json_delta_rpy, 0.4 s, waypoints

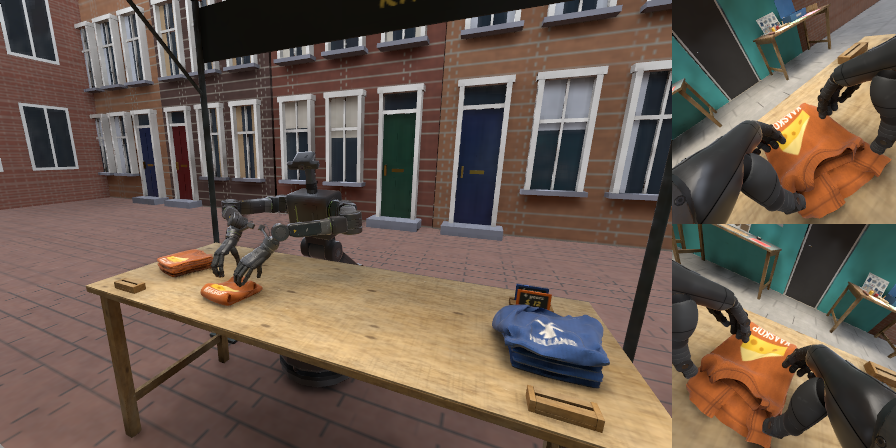R 657 24 69, 4 27 -96, 100 3 5, 79, tips 15 0 124, 21 93 125, 4 94 125, -13 94 122, -27 93 108. L 668 142 69, -1 -27 -96, -98 21 -5, 79, tips 15 0 125, 21 -93 125, 3 -94 125, -13 -95 121, -27 -92 108. Base. Camera 1430 1049 545, -82 -53 -22, -54 84 0

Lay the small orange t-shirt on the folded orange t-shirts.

{"right": {"position": {"x": 5.5, "y": -2.5, "z": -34.4}, "rotation": {"roll": 0.4, "pitch": 0.4, "yaw": -0.5}, "grip": 0.79, "thumb": {"thumb_x": 0.0, "thumb_y": 1.6, "thumb_z": 0.0}, "index": {"index_x": 0.0, "index_y": -1.2, "index_z": 0.0}, "middle": {"middle_x": 0.0, "middle_y": -2.0, "middle_z": 0.0}, "ring": {"ring_x": 0.0, "ring_y": -1.5, "ring_z": 0.0}, "little": {"little_x": 0.0, "little_y": 0.5, "little_z": -0.7}}, "left": {"position": {"x": 6.0, "y": -3.0, "z": -34.6}, "rotation": {"roll": 0.3, "pitch": 0.5, "yaw": 0.5}, "grip": 0.79, "thumb": {"thumb_x": 0.1, "thumb_y": -1.1, "thumb_z": 0.2}, "index": {"index_x": 0.0, "index_y": 1.1, "index_z": 0.6}, "middle": {"middle_x": 0.2, "middle_y": 1.1, "middle_z": 0.0}, "ring": {"ring_x": 0.0, "ring_y": 1.5, "ring_z": 0.0}, "little": {"little_x": -1.2, "little_y": -1.7, "little_z": -0.2}}, "base": {"forward": 0.0, "left": -0.2, "turn_left": 0.0}}
